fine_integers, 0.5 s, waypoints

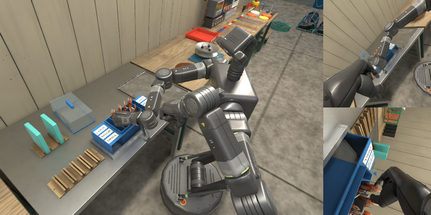R 539 95 1008, 43 -76 -48, 87 49 2, 15, tips 15 22 125, 16 61 126, 7 44 67, -10 42 60, -21 40 55. L 261 303 1236, 0 0 -100, -65 76 0, 9, tips 15 -30 124, 16 -65 126, 6 -43 74, -10 -40 66, -21 -40 59. Base. Camera 300 783 1753, 2 -73 -68, -99 -9 7
53909,9537,100823,10913,18386,-6219,1542,1462,2194,12491,1598,6055,12605,687,4417,6722,-1021,4180,6005,-2101,4040,5451,26140,30265,123589,10787,-29466,13,936,1491,-2957,12427,1555,-6459,12580,636,-4327,7432,-972,-3994,6605,-2141,-3953,5908,0,0,0

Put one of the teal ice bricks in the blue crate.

51947,11941,106980,12492,21320,-4820,1552,1444,2258,12490,1591,6090,12609,686,4412,6726,-1034,4182,6008,-2068,4006,5478,26129,30265,123594,10792,-29479,6,944,1480,-2961,12429,1611,-6479,12583,632,-4333,7447,-979,-4059,6555,-2119,-3948,5846,-1,-5,-1
